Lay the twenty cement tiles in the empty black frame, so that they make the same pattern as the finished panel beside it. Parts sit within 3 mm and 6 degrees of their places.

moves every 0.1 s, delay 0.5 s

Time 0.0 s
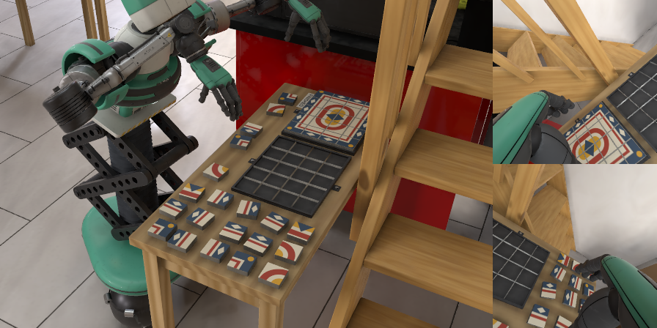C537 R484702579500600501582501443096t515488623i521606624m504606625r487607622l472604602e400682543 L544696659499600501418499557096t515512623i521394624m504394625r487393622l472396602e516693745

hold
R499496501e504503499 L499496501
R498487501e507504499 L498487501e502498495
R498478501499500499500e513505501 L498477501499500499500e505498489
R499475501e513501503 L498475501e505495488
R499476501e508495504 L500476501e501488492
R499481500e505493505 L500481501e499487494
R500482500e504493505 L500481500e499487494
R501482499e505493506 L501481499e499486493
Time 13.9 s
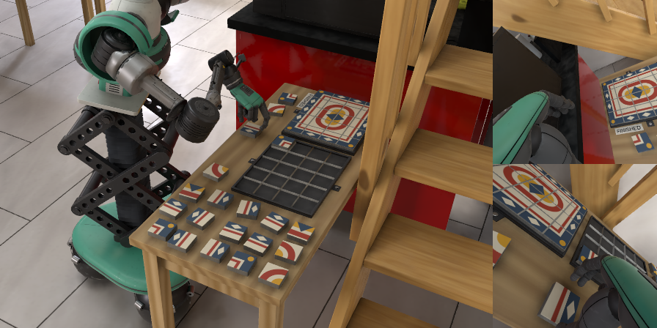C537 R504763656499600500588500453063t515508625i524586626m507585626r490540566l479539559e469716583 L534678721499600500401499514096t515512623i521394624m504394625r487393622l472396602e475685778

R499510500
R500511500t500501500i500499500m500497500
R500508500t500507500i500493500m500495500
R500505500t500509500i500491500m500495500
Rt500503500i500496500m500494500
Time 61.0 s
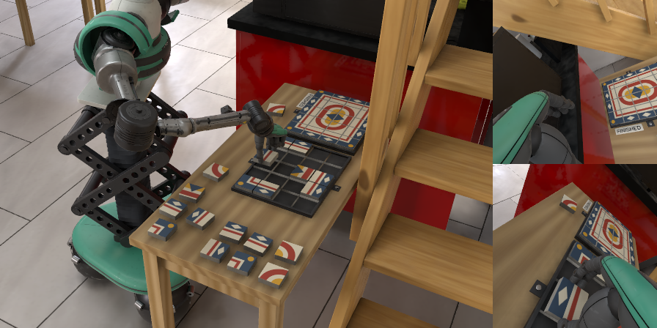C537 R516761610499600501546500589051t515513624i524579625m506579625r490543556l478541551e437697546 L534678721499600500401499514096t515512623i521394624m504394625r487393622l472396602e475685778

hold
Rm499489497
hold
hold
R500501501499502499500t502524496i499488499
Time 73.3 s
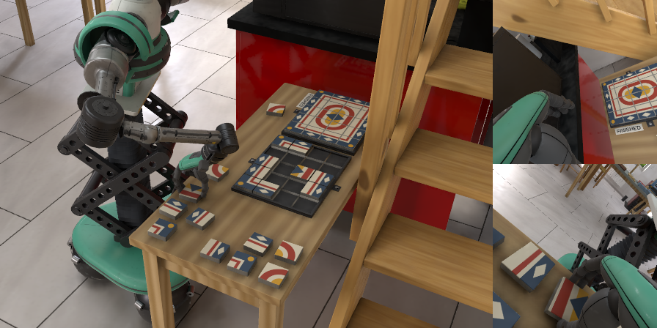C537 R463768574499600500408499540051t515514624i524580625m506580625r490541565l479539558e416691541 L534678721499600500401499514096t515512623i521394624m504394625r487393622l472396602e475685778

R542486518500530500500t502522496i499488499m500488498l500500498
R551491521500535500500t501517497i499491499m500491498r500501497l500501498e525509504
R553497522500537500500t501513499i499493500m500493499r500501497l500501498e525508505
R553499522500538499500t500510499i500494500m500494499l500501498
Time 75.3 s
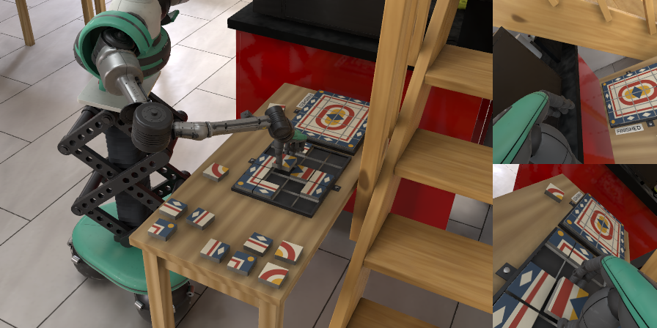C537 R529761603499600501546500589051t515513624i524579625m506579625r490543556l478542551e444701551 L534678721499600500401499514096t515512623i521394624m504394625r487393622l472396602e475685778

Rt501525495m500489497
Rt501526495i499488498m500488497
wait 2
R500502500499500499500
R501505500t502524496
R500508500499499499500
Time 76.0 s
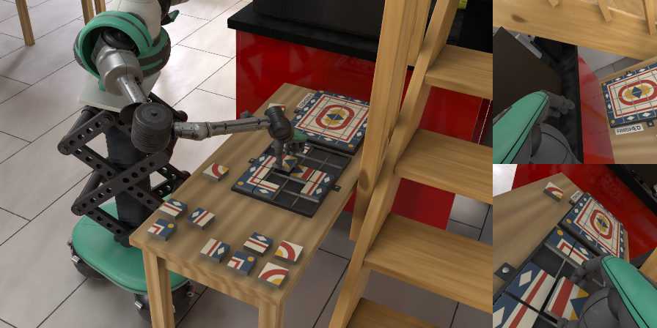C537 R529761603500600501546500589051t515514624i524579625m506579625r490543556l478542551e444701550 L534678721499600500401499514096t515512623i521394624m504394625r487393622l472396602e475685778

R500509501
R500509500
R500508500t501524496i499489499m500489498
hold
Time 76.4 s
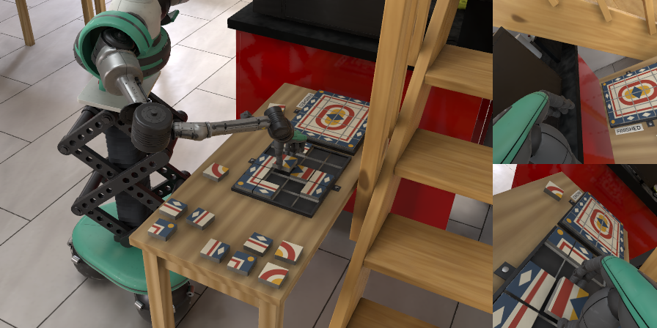C537 R530763603501600500546500589051t515513624i524579625m506579625r490543556l478542551e444701551 L534678721499600500401499514096t515512623i521394624m504394625r487393622l472396602e475685778

hold
R500500500
hold
Rt500517498i499491499m500491498
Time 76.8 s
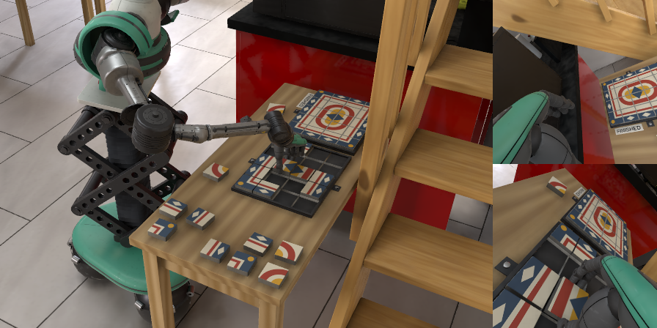C537 R530766603501600500546500589051t516513624i524579625m506579625r490543556l478542551e444702551 L534678721499600500401499514096t515512623i521394624m504394625r487393622l472396602e475685778

R500500500t500506500i500497500m500497500
R501501500t500499500i500501500m500501500
Rt500499500i500502500
R500500500t500499500i500502500m500502500
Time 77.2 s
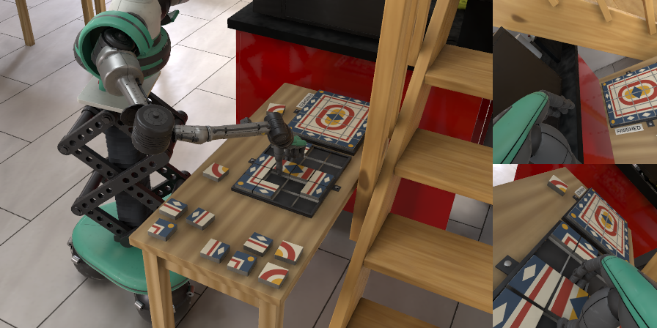C537 R530767603501600499546500589051t516514624i524579625m507579626r490543556l478542551e444703551 L534678721499600500401499514096t515512623i521394624m504394625r487393622l472396602e475685778

R500492500t500499500i500503500m500503500
R499483500t500495500i500505500m500505500r500499501l500499501
R493479497t500496500i500503500r500500503l500500503
R484482492500501500500t499498500r500498506l500499504
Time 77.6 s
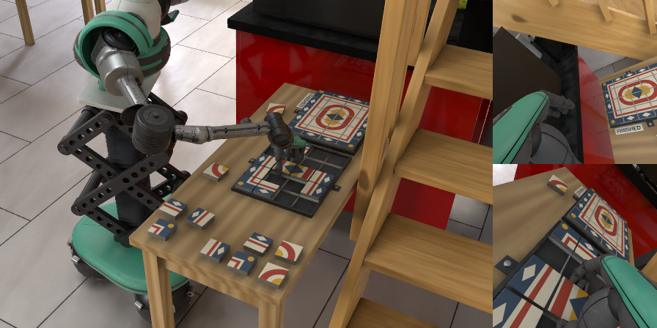C537 R530767603501600500546500589055t516511625i524581625m507580626r490543556l478542551e445703551 L534678721499600500401499514096t515512623i521394624m504394625r487393622l472396602e475685778

R470486483r500499504l501498506
R457491475501501501500r500497504
R449496470501502501500r500498503l500500502
R446498469r500499503l500500502
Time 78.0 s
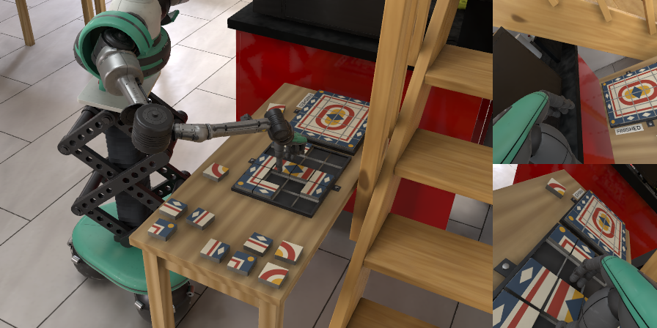C537 R528761602501600499546500589063t516507625i524585626m507585626r490543558l478542553e443701550 L534678721499600500401499514096t515512623i521394624m504394625r487393622l472396602e475685778

R445500469
R446500469500501501500r500501502
R446500469500502501500l501499501
R445500469
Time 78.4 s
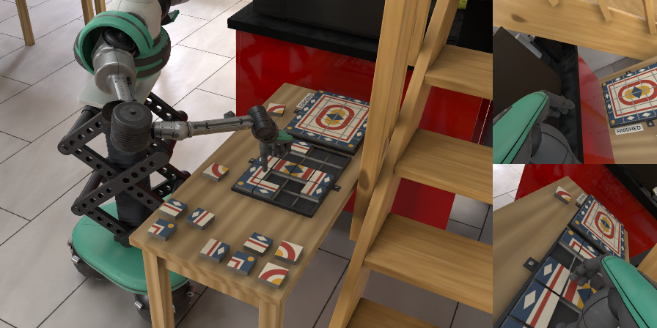C537 R511758592501600500548500588063t515508625i524585626m507586626r490539564l478540558e427695543 L534678721499600500401499514096t515512623i521394624m504394625r487393622l472396602e475685778

R445502469501502501500e453469510
R446505469
R447506469
R447507470500501501500
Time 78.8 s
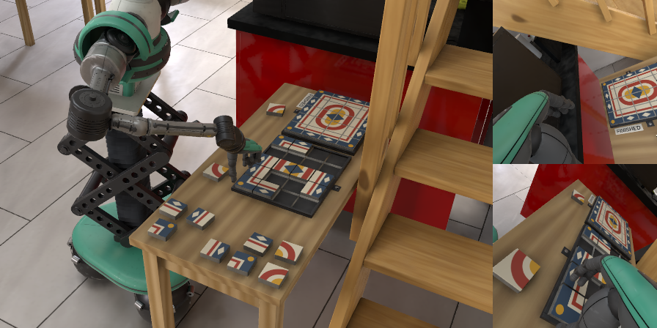C537 R492758581501600500549500587063t515508625i524585626m507586626r490540566l478539560e406682540 L534678721499600500401499514096t515512623i521394624m504394625r487393622l472396602e475685778

R452507474500502501500
R460507478
R473507484
R483507489
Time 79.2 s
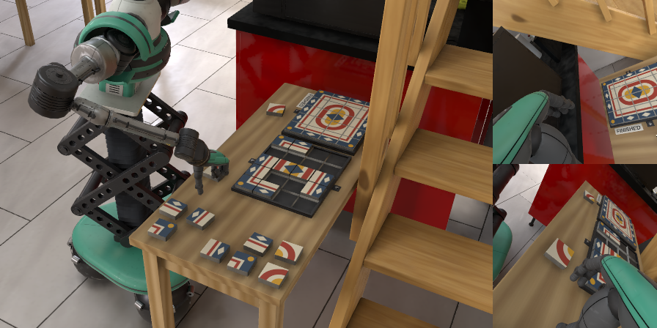C537 R467759566501600500551499586063t515508625i524585626m507586626r490540566l479539560e388670545 L534678721499600500401499514096t515512623i521394624m504394625r487393622l472396602e475686778

R492505495
hold
hold
R500500500500501500500
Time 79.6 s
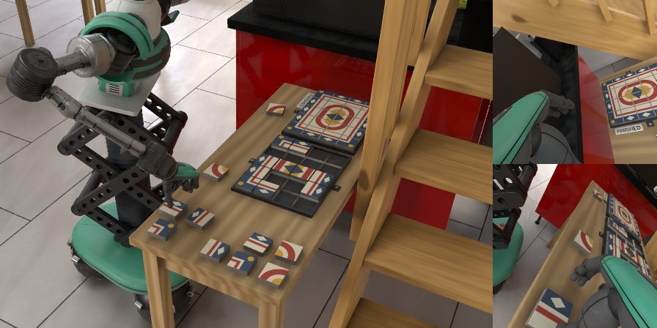C537 R454762558500600500553499585063t515508625i524585626m507586626r490540566l479539560e378665550 L534678721499600500401499514096t515512623i521394624m504394625r487393622l472396602e475686778

hold
hold
R501502500
R501505500
R500509500
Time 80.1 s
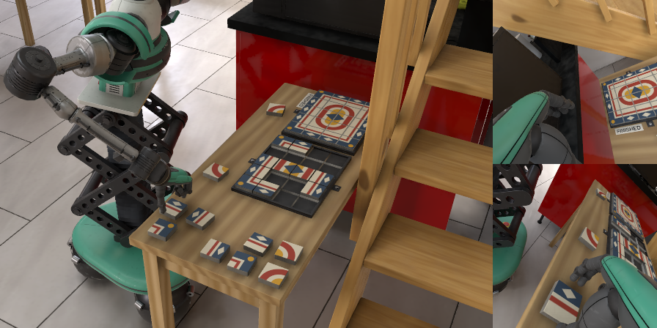C537 R452763557500600500553500585063t515508625i524585626m507586626r490540566l479539560e378665550 L534678721499600500401499514096t515512623i521394624m504394625r487393622l472396602e475686778

R500511500t500502500i500497500m500497500
R500509500500499500500t500507500i500495500m500495500
R500505500t500504500m500495500
Rt500504500i500495500m500494500
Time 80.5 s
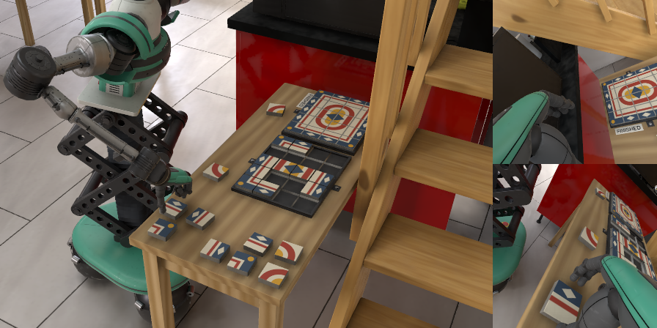C537 R452764557500600501554500584063t515508625i524585626m507586626r490540566l479539560e378665550 L534678721499600500401499514096t515512623i521394624m504394625r487393622l472396602e475686778

Rt500500499i500499500m500499500
R500499500t501516498i499493499m499493498r500500499l500500498
R500497500t502532493i498486498m499486496r500500497l500500497
R500490500t503542488i498480496m499481494l501500497
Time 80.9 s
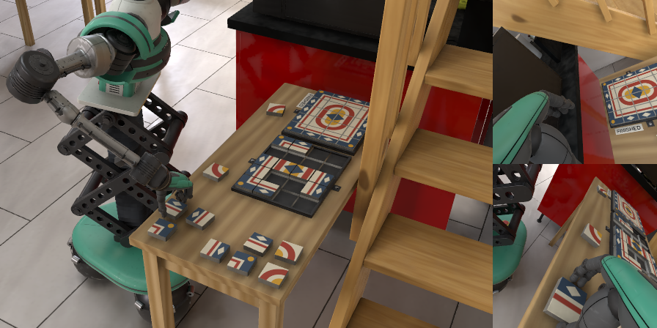C537 R452768557500600501553500585056t515511625i524582626m507582626r490540566l479539560e380667549 L534678721499600500401499514096t515512623i521394624m504394625r487393622l472396602e475686778

R501484501t503540488r500500497l501501497
R506481506500496500500t503539489i499478496m500479494r500500497
R514481513500491500500t503535491i499481497m500481495l500500498
R528483525500482500500t502529494i499484498m500484496r500500497l500500498
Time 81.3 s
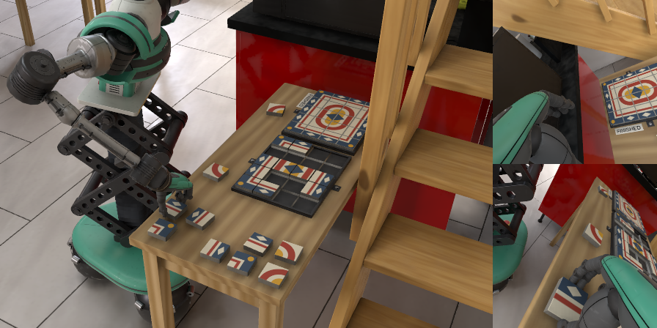C537 R452768557500600501553500585051t515514624i524580625m506579625r490540565l479539558e380667549 L534678721499600500401499514096t515512623i521394624m504394625r487393622l472396602e475686778

R540486536500475500500t502522496i498489498m499488497l500500498
R547492542500470500500t501516498i499491499m499491498r500500497l500501498
R549497543500468500500t501512499i499494500m499493499l500501498
R550499544500468500500t501510499i500495500m500495499r499501498l500501498
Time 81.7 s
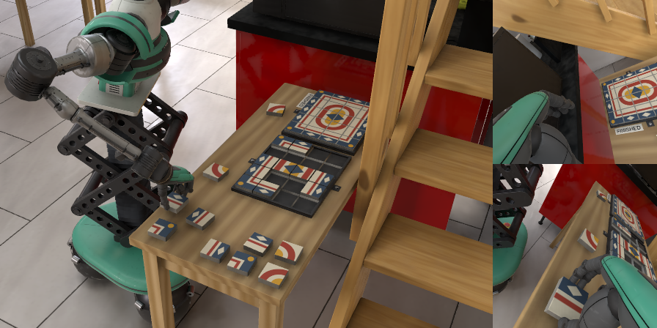C537 R454761559500600500548500588050t515514624i524579625m507579625r491540561l479540555e379665550 L534678721499600500401499514096t515512623i521394624m504394625r487393622l472396602e475686778

R550499545500468500500t501515498i499493499m500493499
R550499545500468499500t502522496i499490498m500490497r499501499l500501499e579542505
R550499546500468499500t502529494i499486497m500486496r500502499e580535515
R550498546500468499500t502531493i499485497m500485496
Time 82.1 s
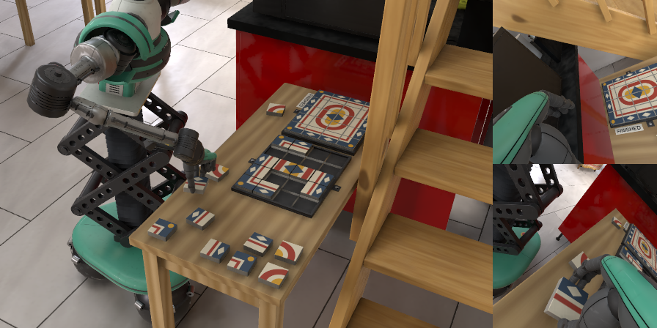C537 R474757577500600500504500600052t515513625i524579626m506579625r491540558l479540552e397677541 L534678721499600500401499514096t515512623i521394624m504394625r487393622l472396602e475686778

R549500546500468500500i499485498
R550502546500467500500t502529494m499486497
R549504546500468499500t502528494i498487498m499487497
R543506541500472499500t502525495i498488498m499488497
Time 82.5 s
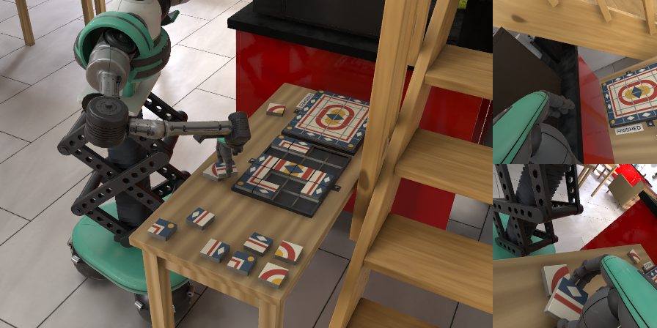C537 R494757596500600500460500592051t515513624i524579625m507579625r490542556l478542551e428694543 L534678721499600500401499514096t515512623i521394624m504394625r487393622l472396602e475685778

R535506534500476499500t502522496i499489498m500489497e547498553
R524507524500483499500t502521497i499490499m500490498
R515506514500490499500t502520497
R507504506500495499500t501519497
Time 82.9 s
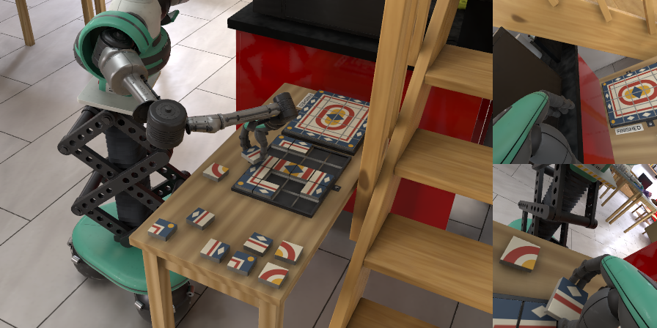C537 R512758612499600501427499569050t515514624i524579625m506579625r490543556l478542551e459702562 L534678721499600500401499514096t515512623i521394624m504394625r487393622l472396602e475685778

hold
Rt501521497
Rt501523496i499488498m500489497
Rt501524496
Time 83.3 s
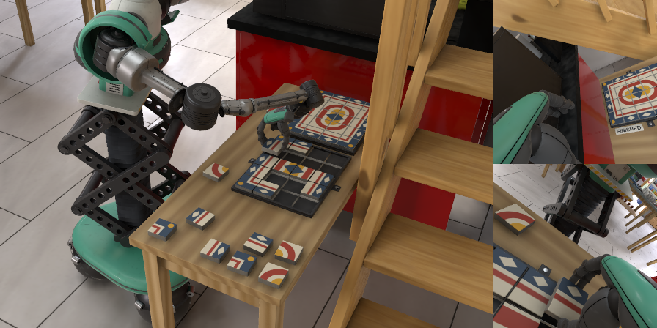C537 R523761623499600501412499548051t515513624i523579625m506579625r490543556l478542551e473702579 L534678721499600500401499514096t515512623i521394624m504394625r487393622l472396602e475685778

Rm500488497
hold
hold
R499501500499500501500
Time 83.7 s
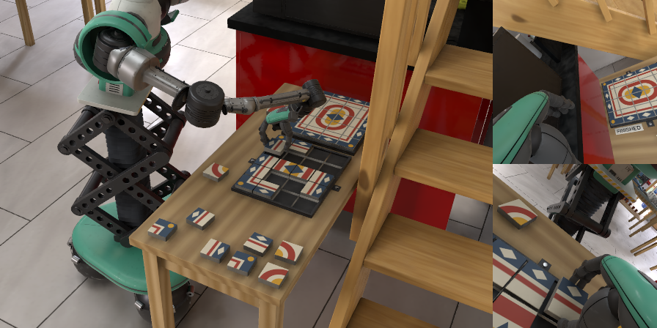C537 R523761623500600501411500546051t515513624i523579625m506579625r490543556l478542551e474702581 L534678721499600500401499514096t515512623i521394624m504394625r487393622l472396602e475685778

R498504500498501502500
R499507500
R499509500499500500500
R500509501
R499507501
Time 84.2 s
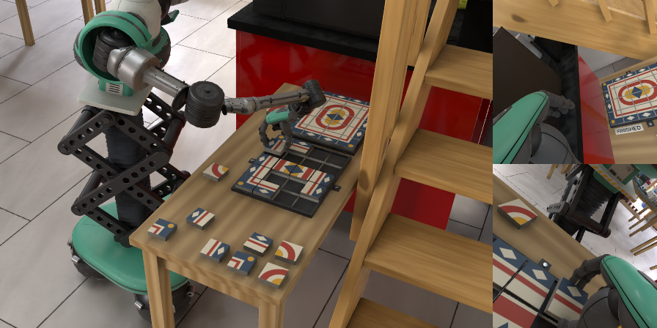C537 R523762623500600500411500546051t515513624i523579625m507579625r490543556l478542551e474702581 L534678721499600500401499514096t515512623i521394624m504394625r487393622l472396602e475685778

hold
hold
hold
R501500500t501512499i500494500m500494499
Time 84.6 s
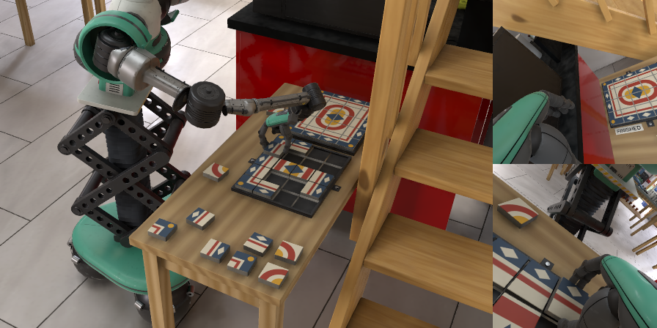C537 R523765623499600498412500547051t515513624i523579625m507579625r490543556l478542551e474703582 L534678721499600500401499514096t515512623i521394624m504394625r487393622l472396602e475685778

R501501500t501500500i500499500m500499500
Rt500499500i500501500m500501500
R500498499t500499500i500502500m500502500
R500491499t500499500i500502500m500502500
R499483499t500498500i500503500m500503500
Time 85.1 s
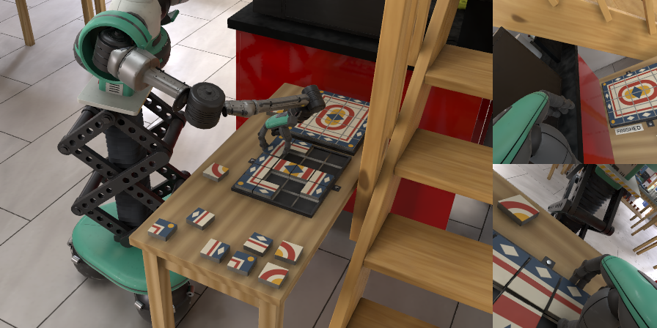C537 R523766623499600498412500547051t515513624i524579625m507579625r490543556l478542551e474704582 L534678721499600500401499514096t515512623i521394624m504394625r487393622l472396602e475685778

R493480497t500496500i500504500m500505500r500499502l500500502
R484482492500501500500t500497500m500504500r500498506l500499503
R470487483500502500500t500499500l501497504
R457492476501503500500l501498505e466497454
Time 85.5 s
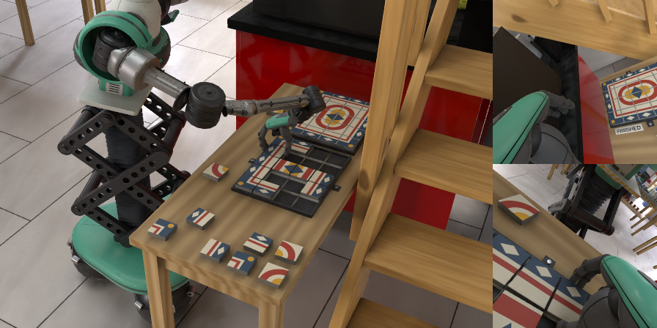C537 R523765623499600498412500547055t515511624i524581626m507581626r490543556l478542551e474703582 L534678721499600500401499514096t515512623i521394624m504394625r487393622l472396602e475685778

R449499472501503500500r500500502l500500503
R446505471501503501500r500500502l500500503
R446507471501503501500r500500502
R447508471501503501500r500500502
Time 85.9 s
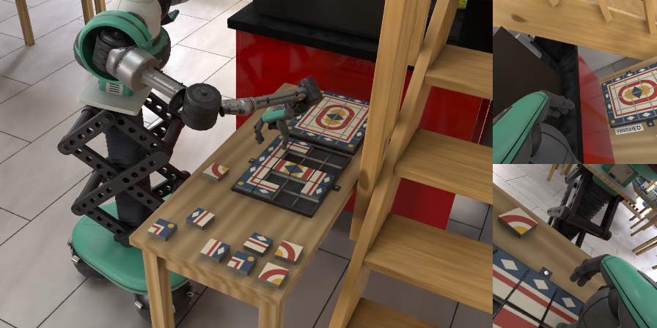C537 R515758618500600498412500548063t515508624i524585626m507586626r490541562l479539555e469702573 L534678721499600500401499514096t515512623i521394624m504394625r487393622l472396602e475685778

R452508474501503500500r500500502l500500501
R459508479
R472507486
R483507491500501501500
